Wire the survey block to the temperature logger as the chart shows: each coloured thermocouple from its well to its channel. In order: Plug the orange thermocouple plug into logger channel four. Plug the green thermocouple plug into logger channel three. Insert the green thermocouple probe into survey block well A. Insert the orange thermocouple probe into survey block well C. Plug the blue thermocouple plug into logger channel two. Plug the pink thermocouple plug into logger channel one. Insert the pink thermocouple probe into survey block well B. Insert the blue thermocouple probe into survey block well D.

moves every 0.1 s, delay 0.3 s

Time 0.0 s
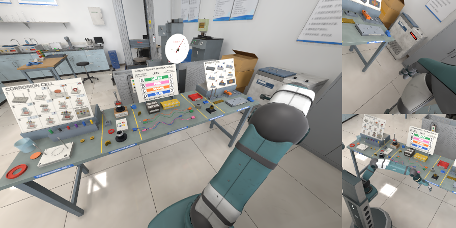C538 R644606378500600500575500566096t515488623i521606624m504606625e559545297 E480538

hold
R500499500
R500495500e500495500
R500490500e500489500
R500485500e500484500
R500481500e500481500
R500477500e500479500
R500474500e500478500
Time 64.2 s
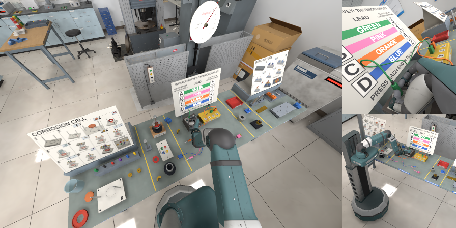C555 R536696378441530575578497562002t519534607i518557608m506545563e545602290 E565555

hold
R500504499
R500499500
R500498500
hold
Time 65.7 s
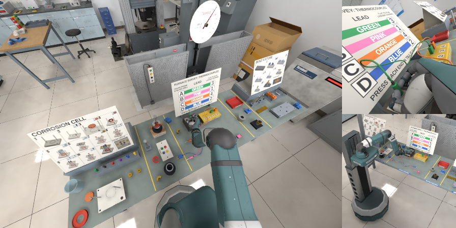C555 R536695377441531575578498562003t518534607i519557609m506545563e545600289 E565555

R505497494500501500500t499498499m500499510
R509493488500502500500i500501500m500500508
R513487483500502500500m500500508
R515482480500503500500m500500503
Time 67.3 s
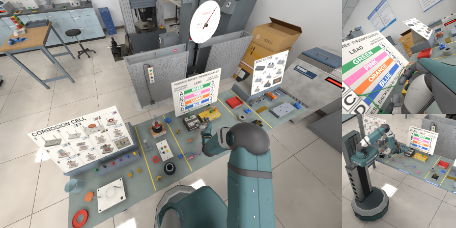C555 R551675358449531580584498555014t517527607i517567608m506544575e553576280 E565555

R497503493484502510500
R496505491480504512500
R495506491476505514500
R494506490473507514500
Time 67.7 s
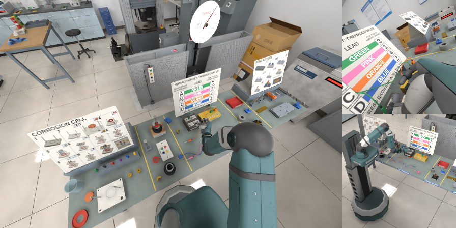C555 R550676357447537576584513552014t517527607i517567608m506544575e552571277 E565555

R493506489473508513500
R493506489473508512500
R494506490472509510500
R494506490472510509500
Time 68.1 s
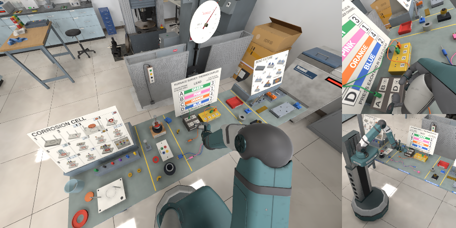C555 R547679352444551565582547532014t517527607i517567608m506544575e550561270 E565555

R494507490472511508500
R494507491471512506500
R493507491471512505500
R493508490471513503500
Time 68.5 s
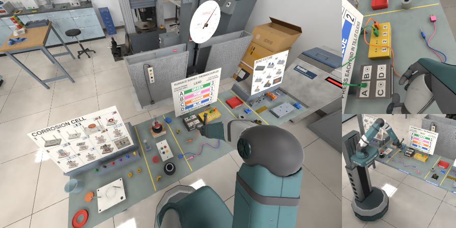C555 R544683347445567550576565496014t517527607i517567608m506544575e548558268 E565555

R493508491471513501500
R492508491471513499500
R491509491470512497500
R492509491470512495500
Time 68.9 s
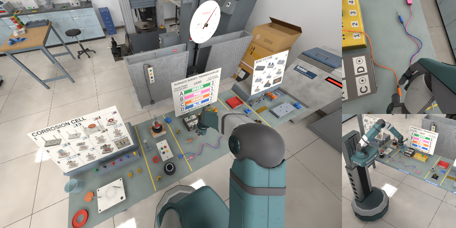C555 R541686342449581529568558455014t517527607i517567608m506544575e546565274 E565555

R493510492471511494500
R493511492473510492500
R494515493477508492500
R496519495482506494500
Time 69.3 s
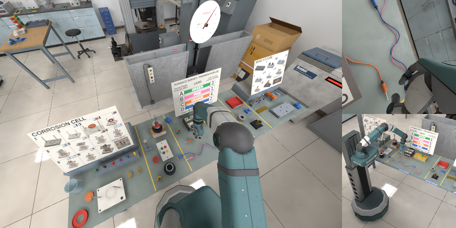C555 R538690337458591499559527424014t517527607i517567608m506544575e543583284 E565555

R498522497490503497500
R500521498
R501513499500500500500
hold
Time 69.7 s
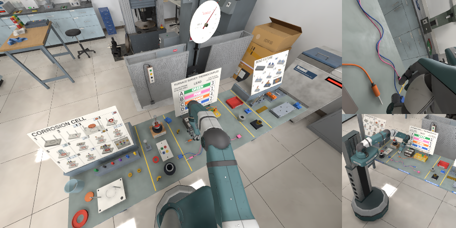C555 R536697334465591479552500415014t517527607i517567608m506544575e541605289 E565555

R500502500
hold
hold
hold
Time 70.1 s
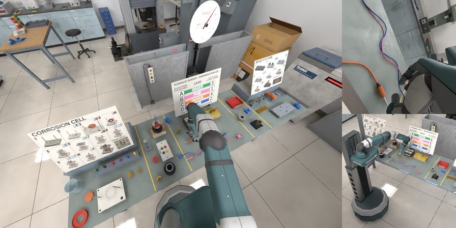C555 R536700334465591479552500415014t517527607i517567608m506544575e541608290 E565555

R500509500500499501500
R500518500499499501500
R500523501
R500522501
R500518500
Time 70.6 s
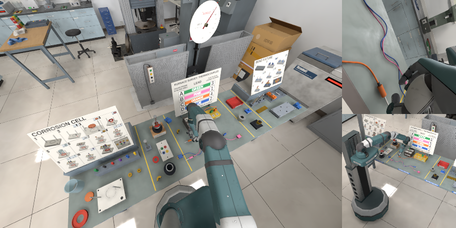C555 R536703334465591478553500415014t517527607i517567608m506544575e541612290 E565555

R500513500
R500507500
hold
hold
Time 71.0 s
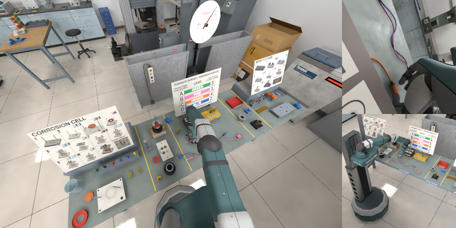C555 R536712334465591477553500415014t517527607i517567608m506544575e541621290 E565555

hold
R500500500500499501500t500505500i500495500
hold
R500500499500500500500i500495500
Ri500495500
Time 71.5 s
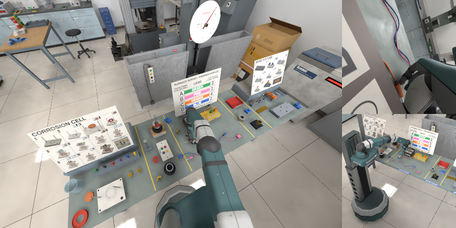C555 R536713334465591477553500415013t517527607i517567608m506544575e541622290 E565555

Rt500501500i500495500
Rt501502500i501495500
Rt501503500i501495500
Rt500499499i500499499
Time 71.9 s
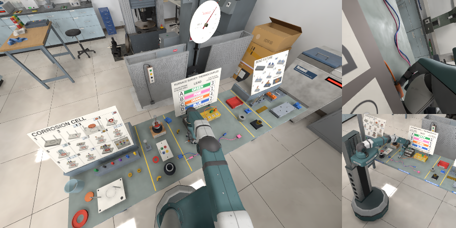C555 R536713334464591477554500416005t517532607i518560608m506544575e541622290 E565555

Rt500502498i500497498m500500498
Rt500506496i501495496m500500497
Rt501508496i502493496m500500497
Ri501494497m500500497
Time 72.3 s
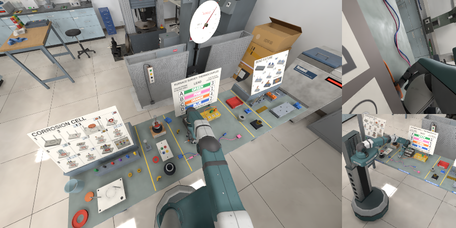C555 R536713334464591477554500416004t518532607i518557608m506544575e541622290 E565555

Rt501507497i501492497m500500497
Rm500500497
Rm500500497
hold
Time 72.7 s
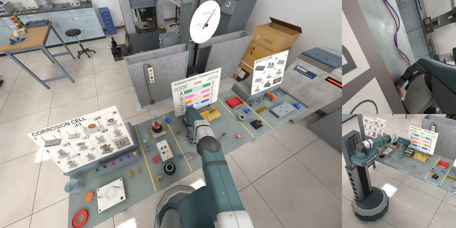C555 R536713334464591477554500416002t518534606i519557608m506544571e541622290 E565555

Rt500508496m500500497
R500496500
R500488500m500500497
R500477500
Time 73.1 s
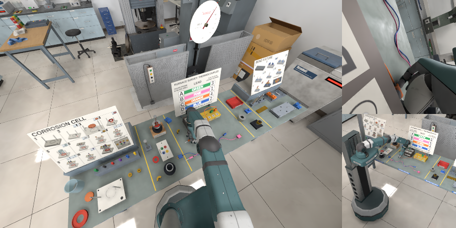C555 R536713334464591477554500416002t518533607i519557608m506544567e541622290 E565555

R501466500
R502459501m500501498
R503456502500501500500
R503460502
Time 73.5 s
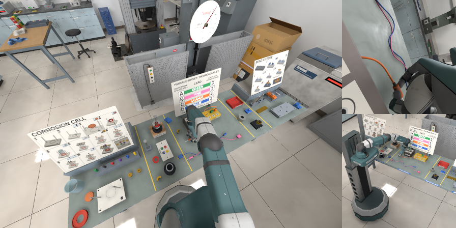C555 R536704334464591478554500416002t517533607i519557608m506544564e541612290 E565555

R503470501
R502482501
hold
hold
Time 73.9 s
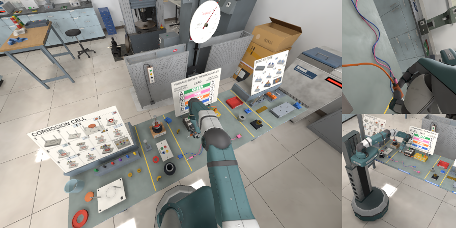C555 R537687335464591478553501415002t517533607i519557608m506545562e542599289 E565555

hold
R501499501504499501500t502510494i502490494
R502498503509497503500
R502497504513495505500t501512494i502489494
